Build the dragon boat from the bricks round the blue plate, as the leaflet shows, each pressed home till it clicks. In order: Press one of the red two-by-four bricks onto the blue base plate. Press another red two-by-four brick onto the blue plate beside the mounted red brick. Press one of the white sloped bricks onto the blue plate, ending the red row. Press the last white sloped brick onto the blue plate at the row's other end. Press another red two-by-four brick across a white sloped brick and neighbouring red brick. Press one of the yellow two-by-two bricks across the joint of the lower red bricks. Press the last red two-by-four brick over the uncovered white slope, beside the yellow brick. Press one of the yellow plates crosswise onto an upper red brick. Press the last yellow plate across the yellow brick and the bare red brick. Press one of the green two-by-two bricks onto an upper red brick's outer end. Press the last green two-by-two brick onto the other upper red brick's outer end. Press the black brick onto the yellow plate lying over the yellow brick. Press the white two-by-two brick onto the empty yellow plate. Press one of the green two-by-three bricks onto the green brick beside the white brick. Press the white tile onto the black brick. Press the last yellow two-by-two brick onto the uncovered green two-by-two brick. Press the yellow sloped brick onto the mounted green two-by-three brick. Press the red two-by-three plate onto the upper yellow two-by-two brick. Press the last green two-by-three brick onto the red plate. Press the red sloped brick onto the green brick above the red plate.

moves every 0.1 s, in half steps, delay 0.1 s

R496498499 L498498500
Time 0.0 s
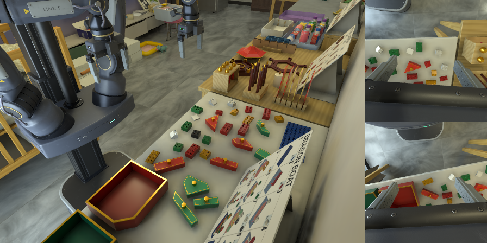C539 R436594436500600500565500576110e366533401 L505603500500600500565500576110e432532528

R503498484497498495500 L509502496498496498500
R516496460492496488500 L527506485495492493500
R528494430484494478500 L552512474491484486500
R540490402476490469500 L573518464486476481500
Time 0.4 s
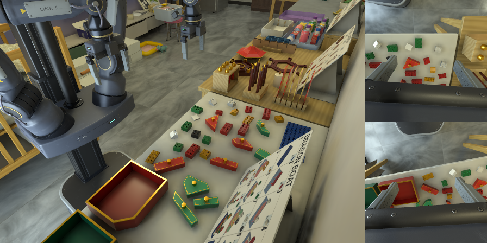C539 R440593427509599494563499578110e363533400 L512605497505600497560500580110e436533526

R550486384469486461500 L588522457483470474500
R556484375466484454500 L601522453482464466500
R553484380470486455500 L606522452485462464500
R547482389474488458500 L608522452487462463500
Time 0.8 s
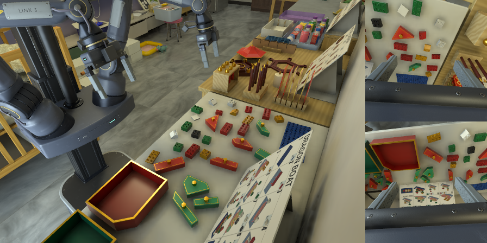C539 R451590401540588475554500584110e352532399 L533610487528595489537500593110e446535522

R539486410480490467500 L601520455489466465500
R525490436488492479500 L589518461492472468500
R514494462494496489500 L571514469495480476500
L551508478497488485500
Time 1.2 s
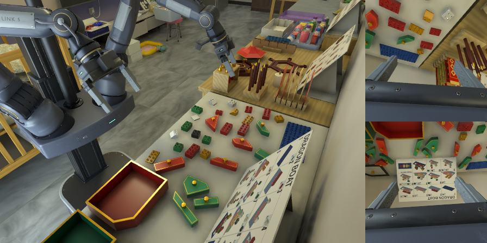C539 R458589386555577469549500587110e348533398 L553615479550586492517500599110e456538514

L527504487498494491500
L509500496
R498498502
hold
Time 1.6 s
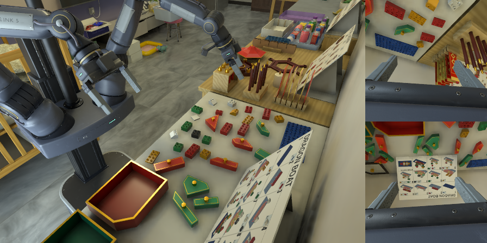C539 R458588386556577469549500587110e348533398 L557616477553584492514500599110e458539512

L496498499
hold
hold
R496498501 L494496499
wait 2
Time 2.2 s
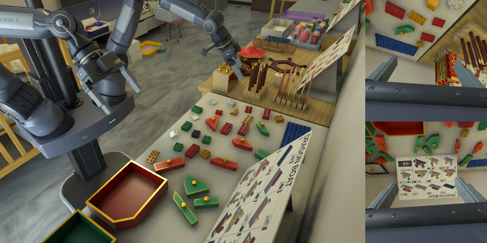C539 R458588386556577469549500587110e348533398 L556615477553584492514500599110e457539512

L498498502
hold
R498496500 L498496502
R498488500e503492496 L498488500e502492498
R498476502e503478496 L498474500e502478498
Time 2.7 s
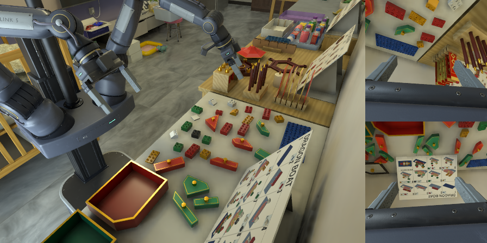C539 R458587386556577469549500587110e348532398 L556615477553584492514500599110e457539512

R496462499e500464498 L498460500e502464498
R496450499e500458500 L498448502e500458500
R498446500e500458500 L498446502e500456500
R498452502e502458500 L496450499e500458500
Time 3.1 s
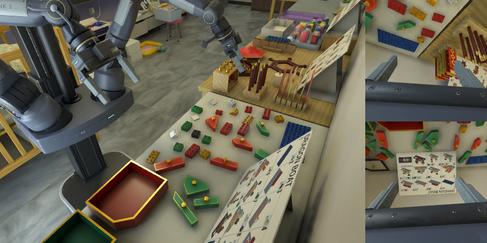C539 R458577386556577469549500587110e347523398 L556604477553584492514500599110e457530513

R498458500e502460498 L498456500e502460498
R498460500e502460498 L498460500e502460498
R496458499e502458500 L498458500e502460498
R496462501e502460500 L498462502e502460498
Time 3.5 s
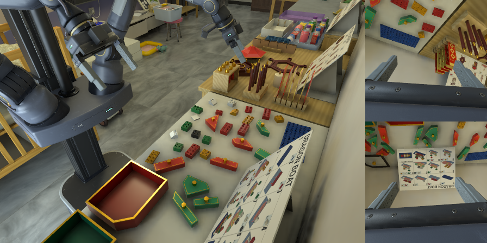C539 R458568386556577469549500587110e347515398 L556596477553584492514500599110e457521513

R498472502e502460498 L498472502e505464497
Le505480497
hold
hold
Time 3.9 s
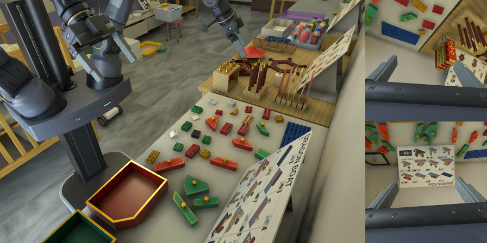C539 R458565386556577469549500587110e348509398 L556593477553584492514500599110e458516512

hold
hold
L492502521501490504460
L485512546500480508460
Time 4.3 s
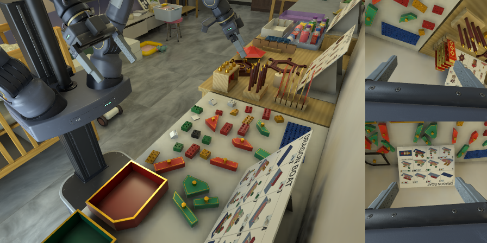C539 R458565386556577469549500587110e348509398 L556593479552585494511500599110e457516512

L477522573499466514460
L474528591500456518460
L470530598498448522460
L468530598496446522463
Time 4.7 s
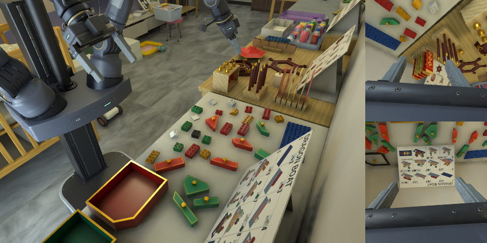C539 R458565386556577469549500587110e348509398 L551599497541591508481501598070e457516513

L466532599493442523500
L467530593489444522500
L467530593487442522500
L467530591486444520500
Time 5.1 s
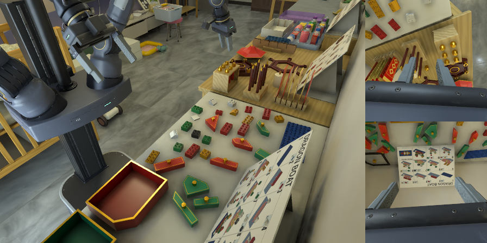C539 R458565386556577469549500587110e348509398 L544606518519597514441500581039e461518515

R496498499 L469530594484442517500
L469528592483444515500
L470528588484450511500
L473526582484456509500
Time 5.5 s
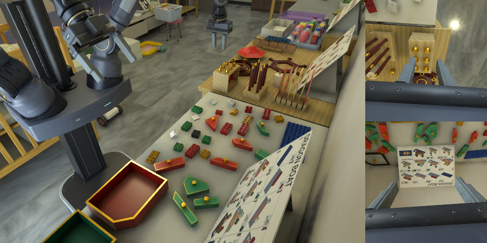C539 R458565386556577469549500587110e348509398 L538613538503600506413500549039e466523520

L480520561489472506500
L485512542493484503500
L492504521
hold
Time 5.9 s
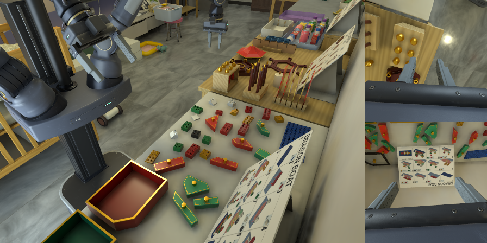C539 R458565386556577469549500587110e348509398 L535616548500600500407500536039e468526524

hold
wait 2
B503500498
B512500493
B525501485
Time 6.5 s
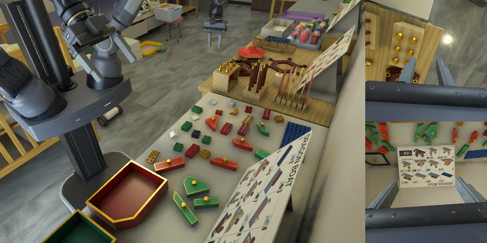C539 R458565385556577468549500587110e349509397 L536616547500600500407500536039e470526522

B538501477
B548501470
B556500466
B562500463
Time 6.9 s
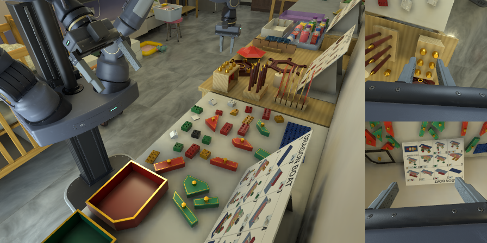C539 R464565368553577464556500583110e357509386 L555616523500600500410500543039e489526500

B562500462
B560500463
B556500465
B548501470
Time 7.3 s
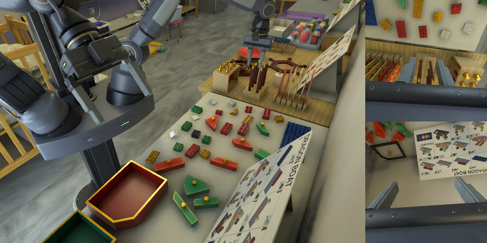C539 R472565339549577459565500576110e367509371 L579617483500600500415500553039e510526469

B539501476
B527501484
B514500491
hold
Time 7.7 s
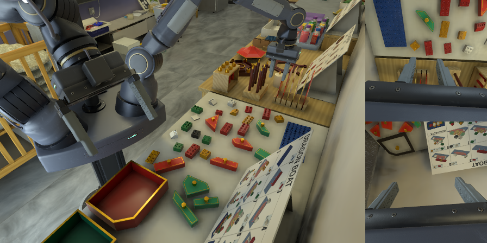C539 R475565324546577456569500572110e370509364 L591616460500600500419500559039e519525454

hold
hold
hold
hold
